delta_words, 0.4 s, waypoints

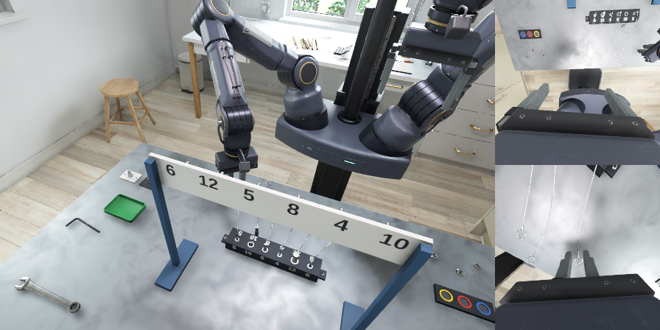R -11 599 583, 0 100 -2, -94 -1 -33, 22. L 340 249 506, 0 100 0, -88 0 48, 110. Camera 1466, 2 66 75, 100 -4 0

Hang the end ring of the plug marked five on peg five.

R left 4 down 36 away 9 tipaway 1 ccw 1 L left 1
